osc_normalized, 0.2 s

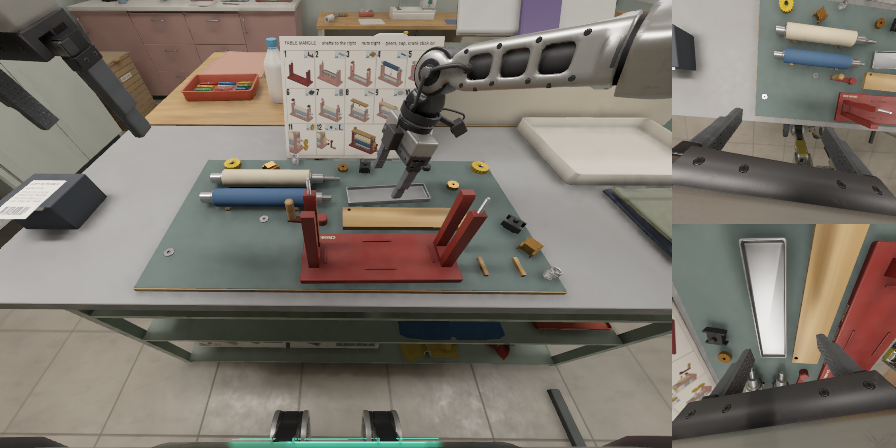R 532 -114 973, 0 23 -97, -96 -28 -6, 87. L 383 279 1177, 17 -2 -98, -14 -99 0, 110. Base. Head 0 50. Camera 117 0 1310, 64 0 -77, 0 -100 0

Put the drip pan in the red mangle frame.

[0.085, 0.101, -0.124, 0.038, 0.081, -0.220, -0.58, 0.000, 0.000, 0.000, 0.000, 0.000, 0.000, -1.00, 0.000, 0.000, 0.000, 0.000, 0.000]
